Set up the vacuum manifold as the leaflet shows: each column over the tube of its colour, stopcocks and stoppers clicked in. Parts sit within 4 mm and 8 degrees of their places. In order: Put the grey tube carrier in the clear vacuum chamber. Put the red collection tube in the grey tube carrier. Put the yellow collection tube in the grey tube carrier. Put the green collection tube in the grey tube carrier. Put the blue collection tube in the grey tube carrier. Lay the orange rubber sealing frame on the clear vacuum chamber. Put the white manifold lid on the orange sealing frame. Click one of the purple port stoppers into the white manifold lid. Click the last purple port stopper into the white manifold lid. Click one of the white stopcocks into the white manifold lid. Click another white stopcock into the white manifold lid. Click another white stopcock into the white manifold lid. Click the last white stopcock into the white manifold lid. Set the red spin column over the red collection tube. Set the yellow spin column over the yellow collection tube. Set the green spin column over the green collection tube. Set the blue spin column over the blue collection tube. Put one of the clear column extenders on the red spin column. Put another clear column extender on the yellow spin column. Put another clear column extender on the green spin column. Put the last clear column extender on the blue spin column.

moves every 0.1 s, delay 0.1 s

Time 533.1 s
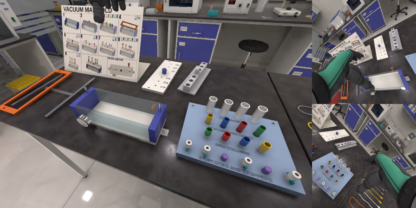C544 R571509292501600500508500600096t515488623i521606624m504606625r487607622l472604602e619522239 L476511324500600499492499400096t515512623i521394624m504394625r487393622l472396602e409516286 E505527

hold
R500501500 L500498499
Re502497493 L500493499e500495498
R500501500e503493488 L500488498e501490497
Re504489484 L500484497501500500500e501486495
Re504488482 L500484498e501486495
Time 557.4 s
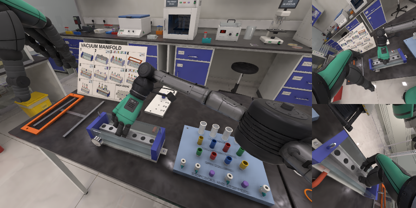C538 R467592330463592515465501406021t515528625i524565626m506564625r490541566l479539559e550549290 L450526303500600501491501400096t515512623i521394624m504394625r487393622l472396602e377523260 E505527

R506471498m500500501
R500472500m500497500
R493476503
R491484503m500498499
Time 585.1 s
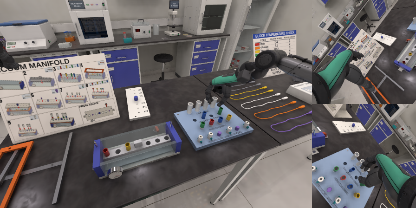C538 R556581356500600500437500577024t515528624i524566625m506566626r490540566l478539559e608541264 L415527306500600500491500400096t515512623i521394624m504394625r487393622l472396602e368533235 E505527

R525522513
R512522505501501499500
R503522501
R500520499
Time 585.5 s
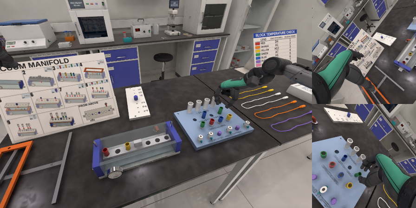C538 R570591363500600500438500578024t515528624i524566625m506566626r490540566l478539559e607544265 L415526305500600500491500400096t515512623i521394624m504394625r487393622l472396602e368533235 E505527

R499512500
R500505500
R500500500
hold
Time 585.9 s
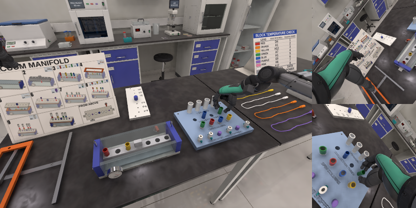C538 R570596363500600500438500579024t515528624i524566625m506566626r490540566l478539559e607546265 L415526306500600500491500400096t515512623i521394624m504394625r487393622l472396602e368533235 E505527

hold
hold
Rt500505500i500496500m500494500
hold
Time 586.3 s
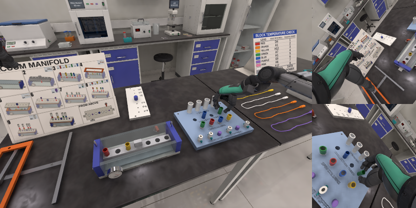C538 R570596363500600500438500579023t515528624i524566625m506566626r490540566l478539559e607546265 L415526306500600500491500400096t515512623i521394624m504394625r487393622l472396602e368533235 E505527

Ri500496500m500494499
Rt500504500i500496500m500494500
Rt500504500i500496500m500495500
Rt500502500i500495500m500498500
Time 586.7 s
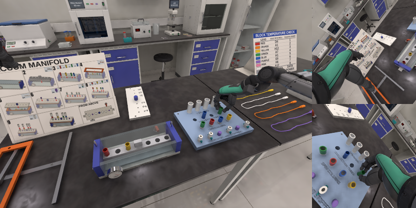C538 R570596363500600500438500579011t516533625i524560625m506558626r490540566l478539559e607546265 L415526306500600500491500400096t515512623i521394624m504394625r487393622l472396602e368533235 E505527

Rt499499500i500495500m500501499
Rt500505499i499499500m500497499
Rt500509498i499499499m500495499r500500497l501500498
Rt501507498i499501499m500496499
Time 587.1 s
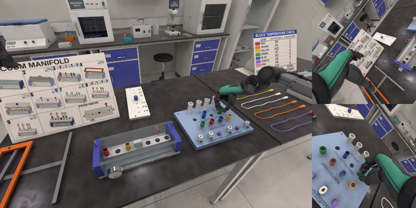C538 R570596363500600500438500579010t515533625i524558626m506557626r490540566l478539559e607546265 L415526306500600500491500400096t515512623i521394624m504394625r487393622l472396602e368533235 E505527

R500497500i500498499r500500497l501500497
R500490500r500500497
R498482500i499497499l500501498
R494477499r500501498
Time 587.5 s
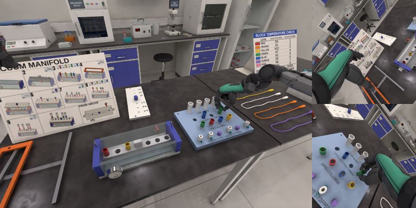C538 R570594363500600500438500579009t516534624i524559625m506557626r490540562l479539556e607546265 L415526306500600500491500400096t515512623i521394624m504394625r487393622l472396602e368533235 E505527

R484475497l500501499e499488502
R469475495r500501499l500500499e497487505
R456477492t500506498r500501499e495489506
R449482490r500501499l500500499e493493508
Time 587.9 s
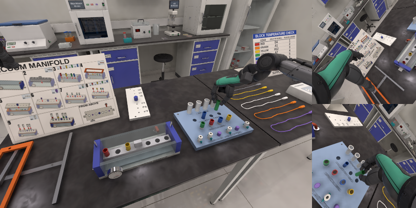C538 R561584362500600500438500579009t516534624i523559625m506557626r490541560l479540554e607542266 L415527306500600500491500400096t515512623i521394624m504394625r487393622l472396602e368533235 E505527

R448484488500500501500t500507498i500497499m500496498e492493509
R447488485r499501499e492493509
R447489482i500496499r499500498l500501499
R448490479r500500498
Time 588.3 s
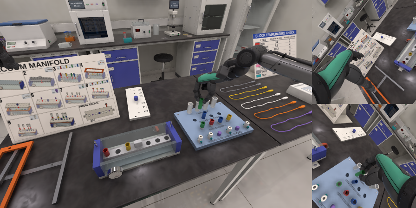C538 R543579357500600500438500579009t516534624i524559625m506556625r490542559l478540554e604539269 L415527306500600500491500400096t515512623i521394624m504394625r487393622l472396602e368533235 E505527

R449492477
R450494474500500501500i499497499
R452496471
R454497468e490493508
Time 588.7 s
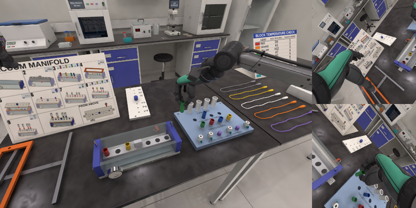C538 R519575346499600500438500579008t516534624i524559625m506556625r490542558l478541553e600537273 L415526306500600500491500400096t515512623i521394624m504394625r487393622l472396602e368533235 E505527

R455499465
R457501463
R459505461
R461509461
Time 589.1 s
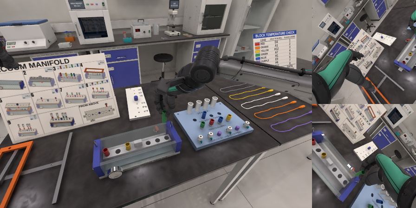C538 R501576332499600500438500579009t516534624i524559625m506556625r490542558l478541553e595535277 L415527306500600500491500400096t515512623i521394624m504394625r487393622l472396602e368533235 E505527

R467514465499500501500e484501510
R477520474
R487519485
hold
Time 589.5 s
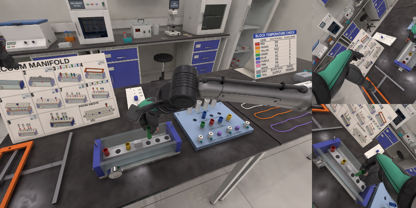C538 R489582319498600499438500579009t516534624i524559625m506556625r490542558l478541553e589536281 L415527306500600500491500400096t515512623i521394624m504394625r487393622l472396602e368533235 E505527

R499503499
hold
hold
R501501499502500500500
R501504499503500500500
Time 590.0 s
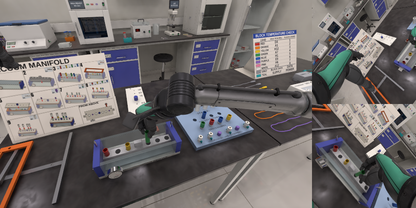C538 R488584318498600499438500579009t516534624i524559625m506556625r490542558l478541553e588537282 L415527306500600500491500400096t515512623i521394624m504394625r487393622l472396602e368533235 E505527

R501506499
R501507500
R500510500
R500513500
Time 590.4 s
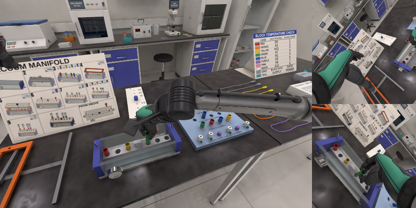C538 R489586318498600501438498579009t516534624i524559625m506556625r490542558l478541553e589538281 L415527306500600500491500400096t515512623i521394624m504394625r487393622l472396602e368533235 E505527

R500515500
R500514500
R500509500
hold
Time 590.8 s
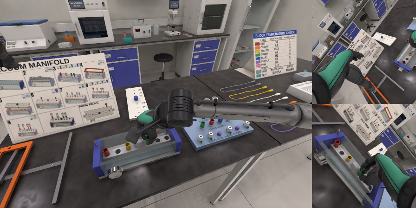C538 R489592318498600501438498579009t516534624i524559625m506556625r490542558l478541553e589541281 L415527306500600500491500400096t515512623i521394624m504394625r487393622l472396602e368533235 E505527

hold
hold
Rt500503499i500498499m500498499
R500501500t499500500i500499500m500499500
Rt500499500i500501500m500501500
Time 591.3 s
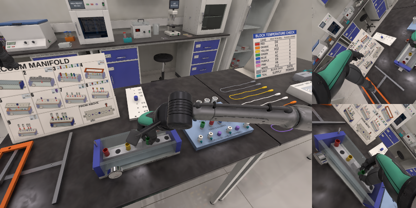C538 R488593318498600501438498579009t516534624i524559625m506556625r490542558l478541553e589542281 L415527306500600500491500400096t515512623i521394624m504394625r487393622l472396602e368533235 E505527

Rt500499500i500502500m500502500
Rt500498500i500503500m500503500
Rt500497500i500503500m500503500
Rt500495500i500505500m500507500r500500502l500499502
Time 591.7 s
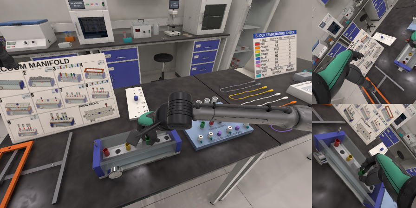C538 R488593318498600501438498579014t515531624i524561625m506559625r490542558l478541553e588542281 L415527306500600500491500400096t515512623i521394624m504394625r487393622l472396602e368533235 E505527

R501497499t500497500l501498503
R501486499r500499506l500499502
R503474501501501500500m500503500l500500502e503485499
R513469508500503500500m500501500r500499505l500500502
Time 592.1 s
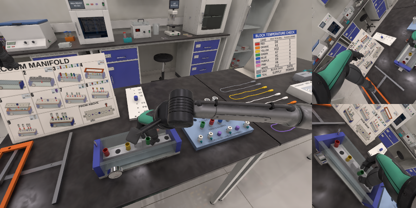C538 R489590318498600501438498579023t515528624i524566625m506565625r490541562l478540555e589541281 L415527306500600500491500400096t515512623i521394624m504394625r487393622l472396602e368533235 E505527

R525471515500504500500r500500502
R536477522499505500500r500500502l500500502
R543484527499507500500
R547490529499508500500
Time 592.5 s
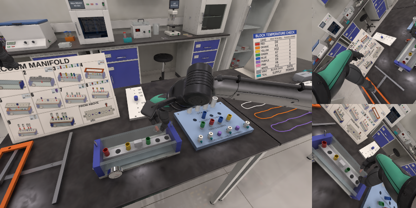C538 R500579325498600501443498582023t515528624i524566625m506566625r490541566l478540558e594536278 L415527306500600500491500400096t515512623i521394624m504394625r487393622l472396602e368533235 E505527

R547495529500508499500l501500501e518497484
R547498529500507499500l501499501e516497485
R547500530500508499500
R547505529499508499500
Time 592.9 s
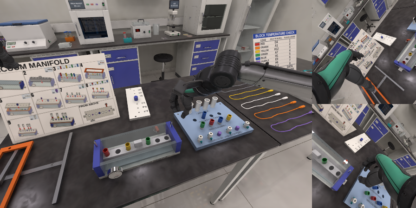C538 R519577337499600501453498588023t515528624i524566625m506566625r490541566l479539559e602535271 L415527306500600500491500400096t515512623i521394624m504394625r487393622l472396602e368533235 E505527

R547507530499508499500
R546510529500507499500
R544513528500507500500
R539520524500507500500e504505495
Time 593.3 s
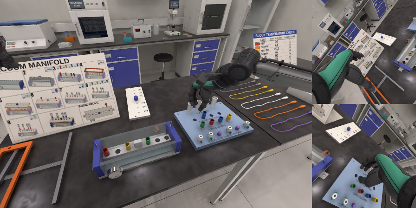C538 R538580349500600500462500593023t515528624i524566625m506566625r490541566l479539559e606537267 L415527306500600500491500400096t515512623i521394624m504394625r487393622l472396602e368533235 E505527

R532525520500506499500
R519526512
R508524505
R501521501
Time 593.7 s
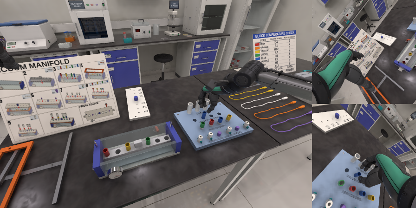C538 R549590356500600500468500595023t515528624i524566625m506566625r490541566l479539559e607540266 L415527306500600500491500400096t515512623i521394624m504394625r487393622l472396602e368533235 E505527

R500518499
R500511499
hold
hold
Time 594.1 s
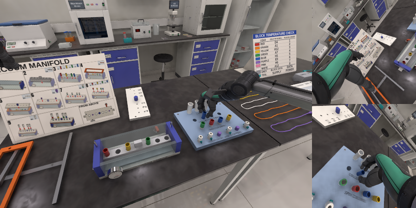C538 R549596356500600500468500595023t515528624i524566625m506566625r490541566l479539559e607543265 L415527306500600500491500400096t515512623i521394624m504394625r487393622l472396602e368533235 E505527

hold
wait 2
R500499500
hold
hold
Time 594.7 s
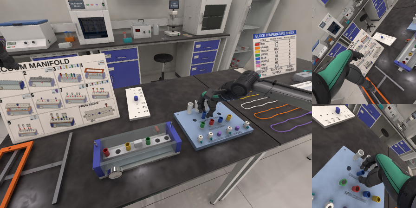C538 R549596356500600500468500595023t515528624i524566625m506566625r490541566l479539559e607543265 L415527306500600500491500400096t515512623i521394624m504394625r487393622l472396602e368533235 E505527

hold
Rt500505500i500495500m500495500
hold
Rt500505500i499495500m500495500
Rt500504500i499495500m500495500
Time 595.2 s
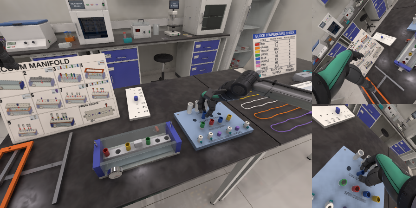C538 R549596356500600500468500595015t515532624i524561625m506562625r490541566l479539559e607543265 L415527306500600500491500400096t515512623i521394624m504394625r487393622l472396602e368533235 E505527

Rt500504500i500495500m500495500
Rt500499500i500499500m500495500
Rt500502500i500498500m500499500
Rt500507498i499497499m500498499r500500499
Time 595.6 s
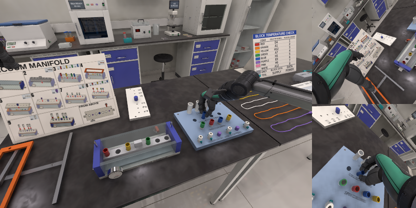C538 R549596356500600500468500595011t515532625i524559626m506557626r490541566l479539559e607543265 L415527306500600500491500400096t515512623i521394624m504394625r487393622l472396602e368533235 E505527

Rt500508498m500499499r500500497l500500498
Rt500508498i499496499m500497499
R500496500r500500497l501500497
R500490500i499495499r500500497
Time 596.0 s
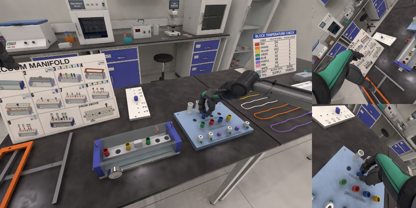C538 R549596356500600500468500595009t515534625i524559626m506557626r490541564l479539557e607543265 L415527306500600500491500400096t515512623i521394624m504394625r487393622l472396602e368533235 E505527

R499482498t501506498m500497498l500501498
R498478496
R494475488r499501498l500501499
R487472477500501501500e507487492
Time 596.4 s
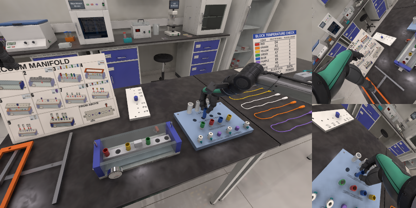C538 R549591356500600500468500595009t515534625i524558626m507557625r490541561l479540555e608541265 L415527306500600500491500400096t515512623i521394624m504394625r487393622l472396602e368533235 E505527

R480473466
R474477460t501508498
R469482459t501509498i499495498l500500499
R465486461r500501498
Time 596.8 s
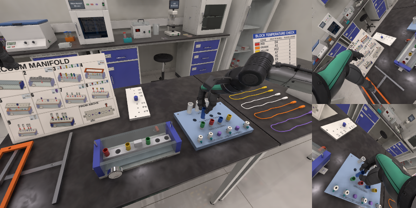C538 R541580343499600501469499595009t515534624i524558626m507557625r490541560l479540554e611537261 L415527306500600500491500400096t515512623i521394624m504394625r487393622l472396602e368533235 E505527

R460489465499500501500l500501498
R456492469m499497499e488492515
R452495474
R449498480
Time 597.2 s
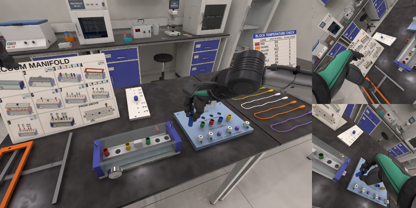C538 R526575329499600500469499595008t515534625i524558626m506557625r490542558l478541553e608535264 L415527306500600500491500400096t515512623i521394624m504394625r487393622l472396602e368533235 E505527

R448504485
R449509489500499501500e464500530
R457516492e469502524
R471521495
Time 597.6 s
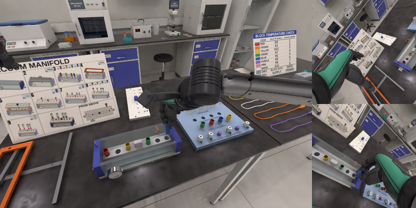C538 R503577321498600499469500595008t515534625i524558626m506557625r490542558l478541552e596533276 L415527306500600500491500400096t515512623i521394624m504394625r487393622l472396602e368533235 E505527

R485519498
R494510499
R499502500
hold
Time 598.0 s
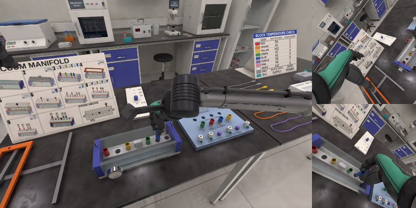C538 R497583321498600499469500595008t515534625i524558626m506557625r490542558l478541552e590535280 L415526306500600500491500400096t515512623i521394624m504394625r487393622l472396602e368533235 E505527

hold
R501502500501500502500
R501505500501500504500
R501507499
R500507500
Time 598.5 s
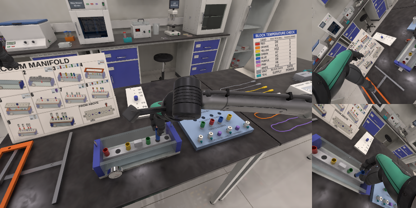C538 R497584321495600500469498595008t515534625i524558626m506557625r490542558l478541552e591537280 L415527306500600500491500400096t515512623i521394624m504394625r487393622l472396602e368533235 E505527

R500510500
R500513500
R500515500
R500514500
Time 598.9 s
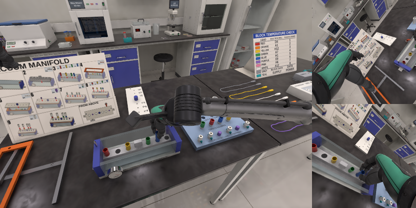C538 R497588321494600500469498595008t515534625i524558626m506557625r490542558l478541552e592539279 L415527306500600500491500400096t515512623i521394624m504394625r487393622l472396602e368533235 E505527

R500509500
R500504499501500500500t502508498i499493498r500500499
hold
hold
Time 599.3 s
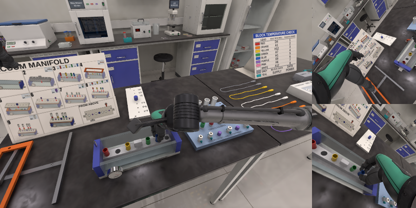C538 R497592321494600501469498595008t515534625i524558626m506557625r490542558l478541552e591541279 L415527306500600500491500400096t515512623i521394624m504394625r487393622l472396602e368533235 E505527

hold
hold
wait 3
Rm501499500 E506508
E521531
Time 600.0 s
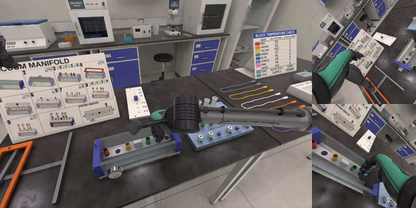C538 R497592321494600501469497595008t515534625i524558626m506556625r490542557l478541552e592541279 L415527306500600500491500400096t515512623i521394624m504394625r487393622l472396602e368533235 E505527

E539557
E550573
E545566
hold
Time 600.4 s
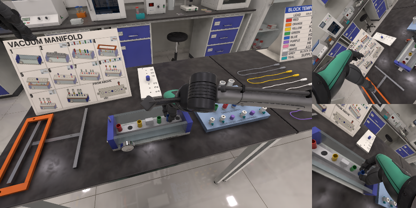C547 R508589322494600502480497598008t515534625i524558626m507557626r490542557l478541552e597537270 L425523316500600500480500402096t515512623i521394624m504394625r487393622l472396602e370530251 E511537

hold
hold
hold
hold
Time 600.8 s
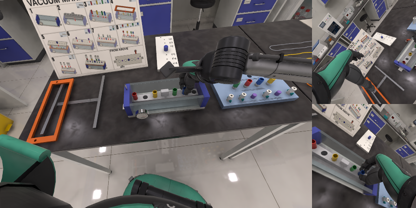C555 R517586322494600502489497599008t515534625i524558626m507557626r490542557l478541552e601535262 L434520324500600500471500404096t515512623i521394624m504394625r487393622l472396602e373527265 E517546

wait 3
Li501500500r500507501l500501501
Li502500500m501500500r500533498l502518507
Lm502500500r502561474l505549500
Li502500500r502553453l507562474
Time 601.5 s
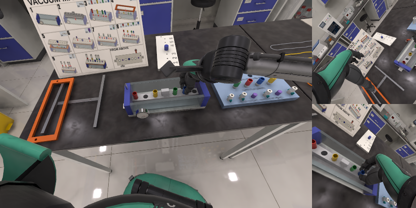C556 R517586322494600502489497599008t515534625i524558626m507557626r490542557l478541552e601535262 L434520324500600500471500404096t515512623i522395624m505394625r487418621l473408608e373527265 E517546

Lr504528453l505542452
Ll503514463
Ll500498483
Ll500499495
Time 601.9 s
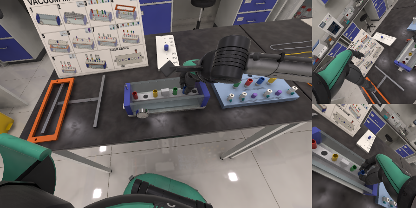C556 R517586322494600502489497599008t515534625i524558626m507557626r490542557l478541552e601535262 L434520324500600500471500404096t515512623i524395624m506394625r490460570l478462564e373527265 E517546

R501501500t501505499i499496499 Lr500500496l501500496
Rt500501500i500499500m500499500
R500502500t500499500i500501500m500501500 Lr500500498
Rt500498500i500502500m500502500
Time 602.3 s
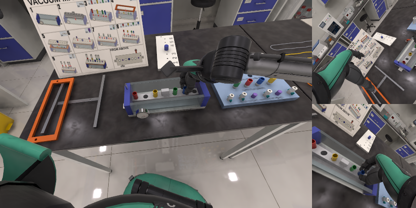C555 R517586322494600502489497599010t515533625i524559626m507557626r490542557l478541552e601535262 L434520324500600500471500404096t515512623i524395624m506394625r490460567l479461559e373527265 E517546

Rt500498500i500502500m500503500
Rt500498500i500503500m500503500
Rt500494500i500507500m500508500r500500502l500499502
Rt500496499i499505499l500499504
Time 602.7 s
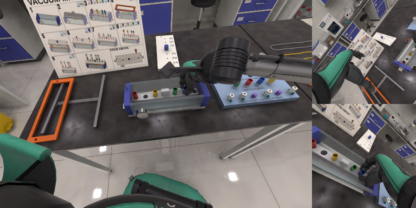C556 R517587322494600502489497599016t515531625i524562626m507560626r490542557l478541552e601535262 L434520324500600500471500404096t515512623i524395624m506394625r490460567l479461559e373527265 E517546

R500499500m500504499r500498506
Rm500501500r500499505l500500503
R500499500r500501503
R500499500m499501500r500500502l501500502
